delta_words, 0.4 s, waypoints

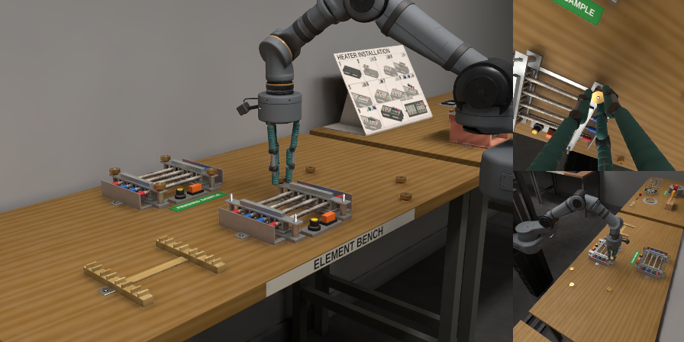R 50 430 1374, 0 100 -1, -42 1 91, 25. Base. Camera 487, 0 29 96, 100 1 0

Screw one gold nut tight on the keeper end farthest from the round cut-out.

R near 1 cw 49 close 5 B500500500
